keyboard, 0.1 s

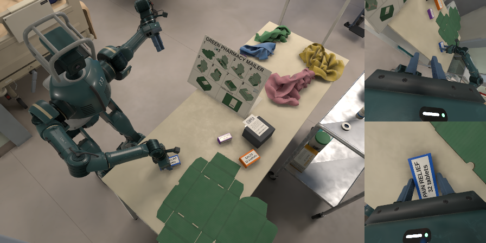R -68 1229 524, 26 96 9, 32 0 -95, 57. L -106 917 996, 38 72 -58, -30 -50 -81, 32. Base. Camera 1248, 0 85 53, 100 0 0

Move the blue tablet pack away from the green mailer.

R> x3
